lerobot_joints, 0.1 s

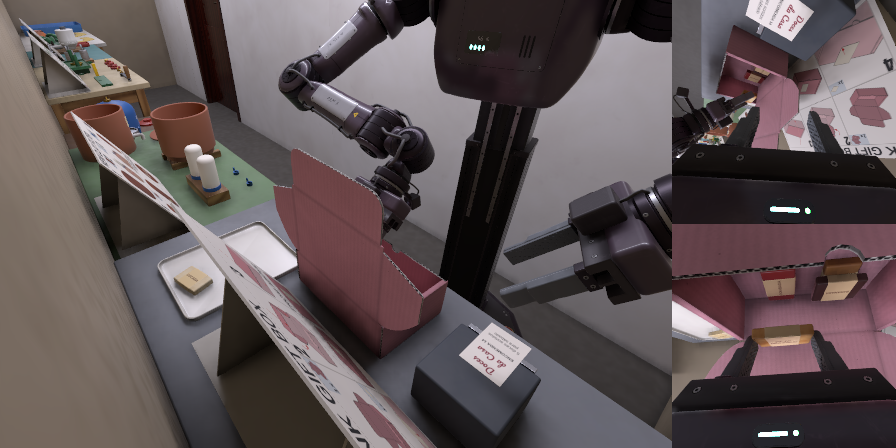R joints 42 40 -80 116 -6 -88 98, 497 -100 105, 72 -20 -67, 27 96 0, 67. L joints 64 53 -54 88 -74 17 44, 561 170 237, 14 -68 -72, 98 21 -1, 60. Torso joints 763. Base. Camera 900 180 510, -65 -49 -59, -59 81 -2
{"right_j1.pos": 42.4, "right_j2.pos": 39.6, "right_j3.pos": -79.6, "right_j4.pos": 116.0, "right_j5.pos": -5.8, "right_j6.pos": -87.6, "right_j7.pos": 98.0, "right_grip.pos": 61, "left_j1.pos": 63.9, "left_j2.pos": 53.4, "left_j3.pos": -53.6, "left_j4.pos": 87.7, "left_j5.pos": -74.3, "left_j6.pos": 16.9, "left_j7.pos": 43.9, "left_grip.pos": 54, "t1.pos": 762.6, "forward.pos": 0.0, "left.pos": 0.0, "turn_left.pos": 0.0}

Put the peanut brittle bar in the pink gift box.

{"right_j1.pos": 46.2, "right_j2.pos": 39.2, "right_j3.pos": -87.1, "right_j4.pos": 111.1, "right_j5.pos": -4.0, "right_j6.pos": -83.3, "right_j7.pos": 102.0, "right_grip.pos": 54, "left_j1.pos": 63.9, "left_j2.pos": 53.4, "left_j3.pos": -53.6, "left_j4.pos": 87.7, "left_j5.pos": -74.3, "left_j6.pos": 16.9, "left_j7.pos": 43.9, "left_grip.pos": 54, "t1.pos": 762.6, "forward.pos": 0.0, "left.pos": 0.0, "turn_left.pos": 0.0}
